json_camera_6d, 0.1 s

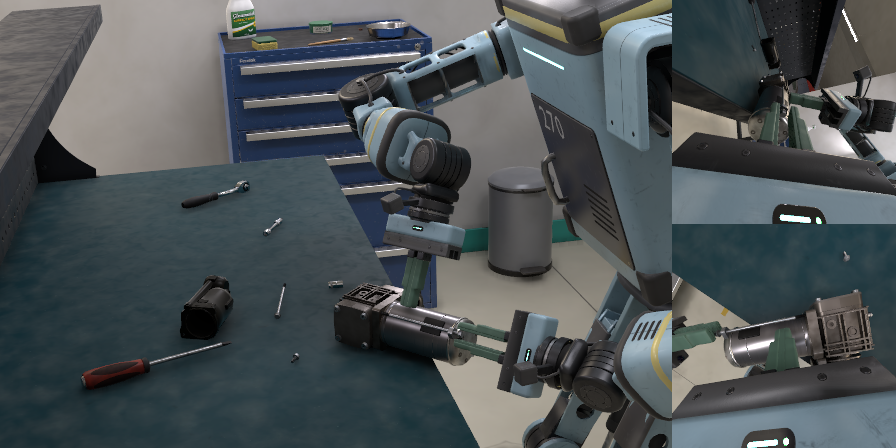R 111 113 1457, -22 97 -1, -81 -18 56, 0. L 185 160 1377, -80 -19 57, 23 -97 1, 14. Base. Camera 697, -5 -94 -34
{"right": {"position": [0.111, 0.113, 1.457], "rotation": [-0.541, -0.131, -0.830, -0.811, -0.179, 0.557], "gripper": 0.000}, "left": {"position": [0.185, 0.160, 1.377], "rotation": [-0.548, -0.143, -0.824, 0.233, -0.972, 0.013], "gripper": 0.014}, "base": [0.000, 0.000, 0.000]}

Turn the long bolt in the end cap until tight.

{"right": {"position": [0.111, 0.123, 1.461], "rotation": [-0.545, -0.121, -0.830, -0.811, -0.178, 0.558], "gripper": 0.000}, "left": {"position": [0.184, 0.161, 1.377], "rotation": [-0.567, -0.062, -0.821, 0.181, -0.982, -0.051], "gripper": 0.000}, "base": [0.000, 0.000, 0.000]}
